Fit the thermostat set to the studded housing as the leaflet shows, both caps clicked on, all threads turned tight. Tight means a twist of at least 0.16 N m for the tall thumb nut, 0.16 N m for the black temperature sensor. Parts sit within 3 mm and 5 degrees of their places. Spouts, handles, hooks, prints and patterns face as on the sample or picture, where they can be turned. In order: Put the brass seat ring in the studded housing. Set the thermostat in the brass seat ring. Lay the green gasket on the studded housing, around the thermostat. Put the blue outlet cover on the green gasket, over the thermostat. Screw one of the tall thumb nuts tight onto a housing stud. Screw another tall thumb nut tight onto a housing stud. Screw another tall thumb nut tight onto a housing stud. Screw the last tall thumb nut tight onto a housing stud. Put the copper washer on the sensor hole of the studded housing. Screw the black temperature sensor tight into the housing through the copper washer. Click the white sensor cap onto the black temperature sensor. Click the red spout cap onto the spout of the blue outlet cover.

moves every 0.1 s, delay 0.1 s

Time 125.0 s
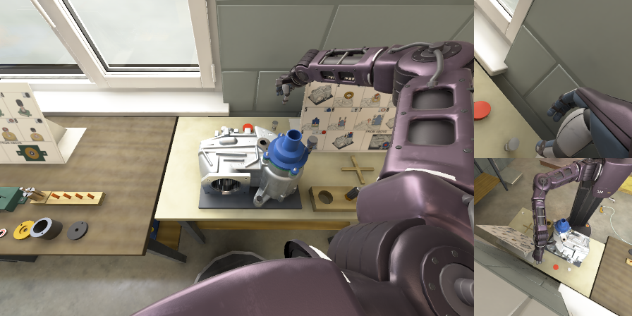C556 R544616394500600500484500599037t513514604i520564605m505564605r492534555l482533550e577545317 E480557

hold
Re497494501
Re494490503
hold
hold
hold
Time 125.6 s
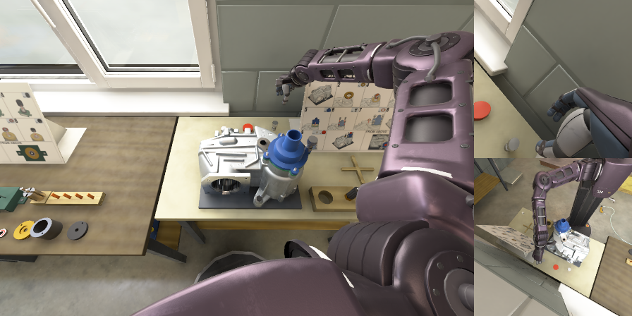C556 R544616394500600500484500599037t513514604i520564605m505564605r492534555l482533550e576542317 E480557

R500505499
R499513499
R499526499e499522502
R499538499
R501545499e495537502
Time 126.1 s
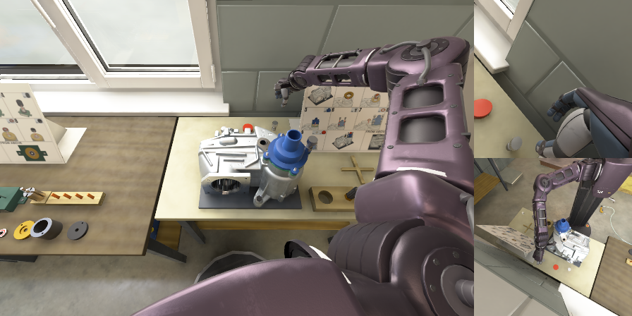C556 R543621394500600500484500599037t513514604i520564605m505564605r492534555l482533550e575546318 E480557

R499543500e492536502
R500534499e493527500
R499520499e494516501
R500508498
hold
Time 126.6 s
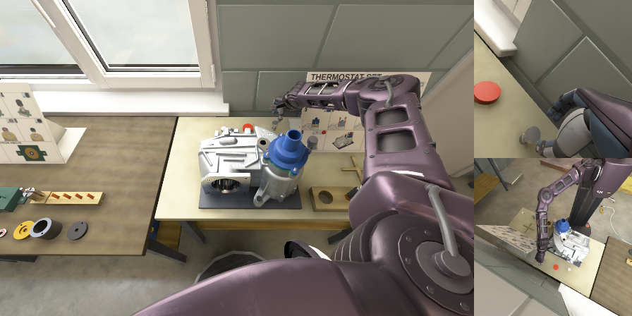C556 R544640394500600500484500599037t513514604i520564605m505564605r492534555l482533550e571560319 E480557

hold
hold
R498504499
R498509499
R498514499
R499516499
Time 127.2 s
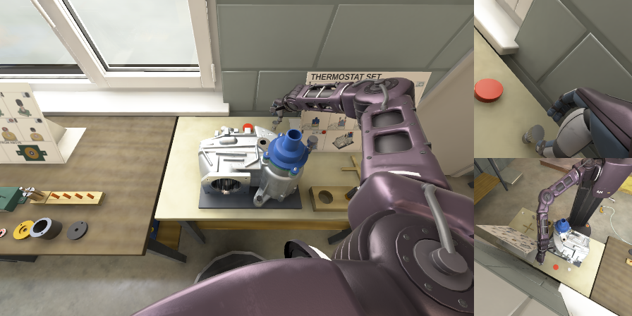C556 R543642394500600500484500599037t513514604i520564605m505564605r492534555l482533550e570562319 E480557

R499515499
R499512499
R499507499
hold
hold
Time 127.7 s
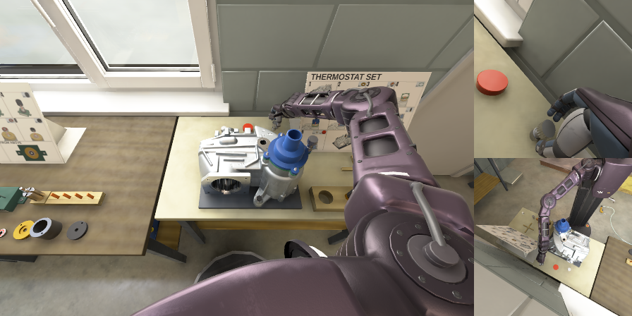C556 R543649394500600500484500599037t513514604i520564605m505564605r492534555l482533550e567567320 E480557

Rt500506500i500495500m500494500
Rt500512500i500489500m500488500
Ri500489500
Rt500503499i500499500m500499499
Rt501505498i499501499m500501498r500500498l500500498
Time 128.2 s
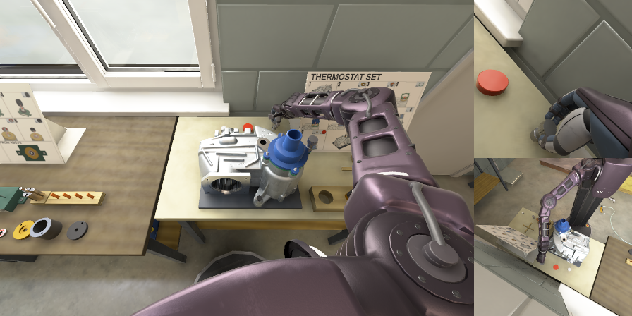C556 R543649395500600500484500599020t513522605i520555605m506555606r492534555l482533550e567567320 E480557

Rt501510497i499499499m500498498l501500498
Rt501509498r500500497
Ri500495499m499495499l501501498
Rt500507498i500494499m499494499r500500498l501500498
Rt500508498r500500498l500500498
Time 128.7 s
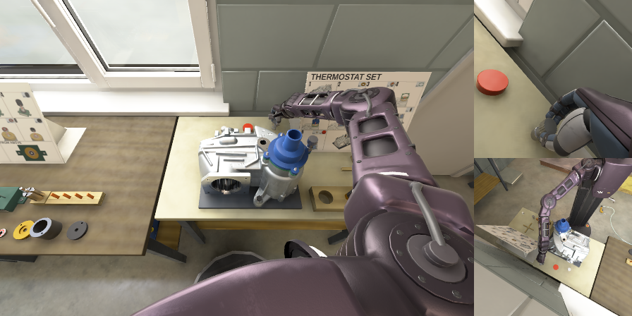C556 R543649394500600500484500599019t513525604i520557605m505556604r492534552l483533548e567567320 E480557

Rr500500498l500500498
Rt500509498r500500498l500500498
R500495498
R500489498t500510497i499495499m500495498r500501498l500500498
R499479495500498500500
R498470490500493500500
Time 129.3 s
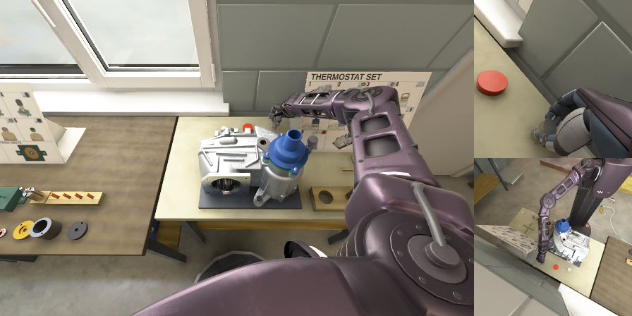C556 R543648394500600500484500599018t513524604i520556605m505555605r492534549l482533545e568566320 E480557

R497466483500488500500e525475491
R496466477500484500500t500510498r500501499l500501499e527474488
R495467473500481500500
R495469472500480500500
R495469472500479500500
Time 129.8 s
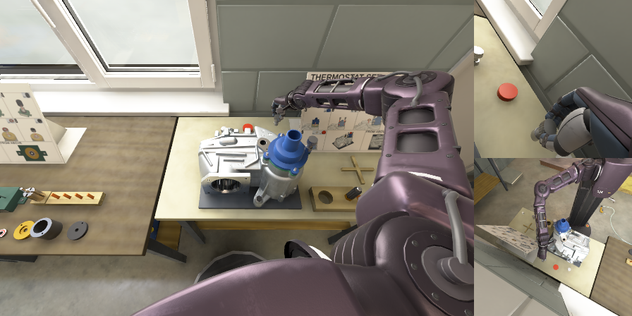C556 R542633386500600500463500593018t512524604i520555605m505555605r492535548l482534543e580555315 E480557

R495469472499480500500r499501499l500501500
R494468472499480500500
R494468473500480500500
R494468473500479500500
R495468472499479500500
